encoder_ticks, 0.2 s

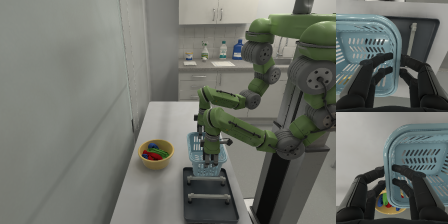R joints -20 -41 66 87 57 -145 -8, 356 -103 194, 1 -1 -100, 8 100 -1, 1, tips 19 -11 145, 18 7 144, -18 7 144, -18 -5 144. L joints -14 -32 53 94 122 151 38, 370 110 187, 0 -7 -100, 8 99 -7, 1, tips 19 13 144, 18 -4 144, -18 -4 144, -18 8 144. Torso joints 792. Base. Camera 593 808 821, -4 -89 -45, -100 6 -2
1826,1579,2800,3039,2701,395,1956,1,19,-11,145,18,7,144,-18,7,144,-18,-5,144,1893,1688,2647,3118,3431,3768,2480,1,19,13,144,18,-4,144,-18,-4,144,-18,8,144,792,0,0,2048

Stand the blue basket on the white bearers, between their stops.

1710,1622,2833,2949,2676,406,2069,0,18,23,121,18,-37,107,-18,-39,108,-18,36,110,1997,1657,2679,3106,3418,3754,2372,0,19,-20,122,18,40,107,-18,37,111,-18,-33,111,793,0,0,2048
